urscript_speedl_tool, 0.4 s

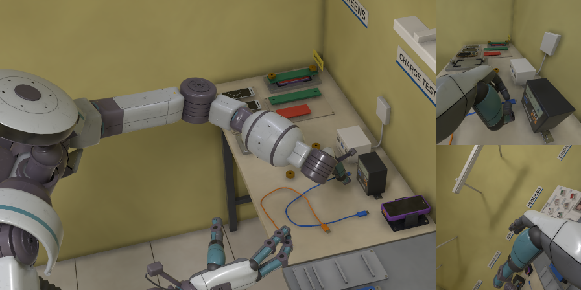R -3 981 944, 33 -8 94, 94 -5 -34, 119, tips 21 -14 152, 30 130 154, 6 130 155. L 301 1438 1604, 52 84 16, 28 0 -96, 0, tips 24 -42 133, 28 -68 136, 9 -56 80. Base. Camera 1483, -4 63 78, 100 7 0

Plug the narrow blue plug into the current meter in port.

speedl(in_tool([0.000, 0.000, 0.000, 0.00, 0.00, 0.00]), a=5) # right
rq_move(0) # right
set_thumb([0.000, 0.000, 0.000]) # right
set_index([0.000, 0.000, 0.000]) # right
set_middle([0.000, 0.000, 0.000]) # right
speedl(in_tool([0.007, 0.001, 0.009, 0.00, 0.00, 0.00]), a=5) # left
rq_move(255) # left
set_thumb([0.000, 0.000, 0.000]) # left
set_index([0.000, 0.000, 0.000]) # left
set_middle([0.000, 0.000, -0.003]) # left
set_base([0.000, 0.000, 0.000])
